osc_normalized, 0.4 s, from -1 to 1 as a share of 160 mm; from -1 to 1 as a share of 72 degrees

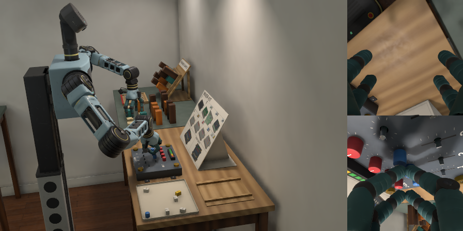R 381 -36 87, 22 52 -83, -92 39 0, 0, tips 19 -6 132, 19 7 133, -19 7 132, -19 -7 131. L 329 333 156, 0 0 -100, 60 80 0, 80, tips 19 48 131, 19 -48 131, -19 -47 131, -19 47 131. Base. Camera 181 -1826 902, 16 93 -34, 98 -18 -4

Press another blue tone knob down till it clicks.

[-0.003, 0.003, -0.045, 0.000, 0.000, 0.000, 1.00, -0.001, 0.059, -0.029, 0.000, -0.088, -0.049, 0.000, -0.081, -0.042, 0.000, 0.081, -0.042, 0.000, 0.000, 0.000, 0.000, 0.000, 0.000, -0.44, 0.000, 0.000, 0.000, 0.000, 0.000, 0.000, 0.000, 0.000, 0.000, 0.000, 0.000, 0.000, 0.000, 0.000, 0.000]
